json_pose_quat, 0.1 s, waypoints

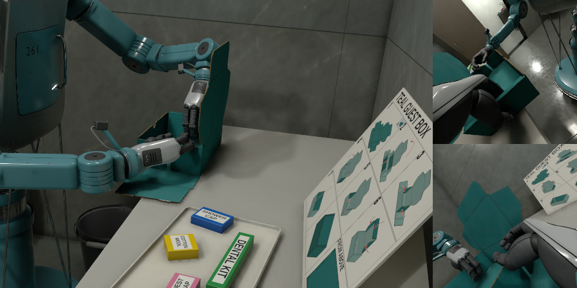R 493 -58 74, 4 100 -7, 98 -3 18, 17, tips 22 34 123, 21 67 125, 6 67 125. L 493 140 28, 0 0 -100, 4 100 0, 22, tips 15 -31 123, 21 -67 125, 4 -67 125. Camera 746 -1101 456, -14 93 -34, 98 17 7
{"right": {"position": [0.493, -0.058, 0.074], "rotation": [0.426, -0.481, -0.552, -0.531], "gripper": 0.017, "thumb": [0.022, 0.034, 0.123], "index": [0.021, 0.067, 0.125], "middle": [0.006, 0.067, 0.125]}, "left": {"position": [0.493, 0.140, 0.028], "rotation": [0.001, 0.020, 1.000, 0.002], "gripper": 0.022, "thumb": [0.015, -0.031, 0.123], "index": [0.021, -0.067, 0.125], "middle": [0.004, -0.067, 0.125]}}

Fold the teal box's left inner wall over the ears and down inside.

{"right": {"position": [0.491, -0.057, 0.062], "rotation": [0.437, -0.489, -0.543, -0.524], "gripper": 0.025, "thumb": [0.015, 0.027, 0.124], "middle": [0.004, 0.066, 0.125]}, "left": {"position": [0.495, 0.143, 0.027], "rotation": [0.001, 0.018, 0.999, -0.034], "gripper": 0.007, "thumb": [0.017, -0.041, 0.120], "index": [0.021, -0.057, 0.122], "middle": [0.004, -0.061, 0.123]}}
